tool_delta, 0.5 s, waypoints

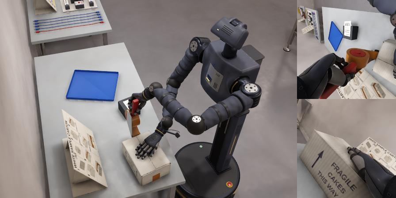R 37 1601 1110, -28 89 -35, -56 -45 -69, 29, tips 51 105 75, 27 144 97, 4 154 102, -18 145 97, -40 123 85. L -61 1358 1237, -57 69 -45, 24 -38 -89, 13, tips 29 -33 123, 23 -65 126, 4 -56 123, -9 -35 105, -22 -44 104. Base. Camera 1648, 1 71 70, 100 -2 0

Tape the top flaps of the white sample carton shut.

R498491511506500500485t499500501i501495506m501492508r501494507l500500500 L497539490506499494487t484472488i496531486m500500500r501505493l501498501 B500500500
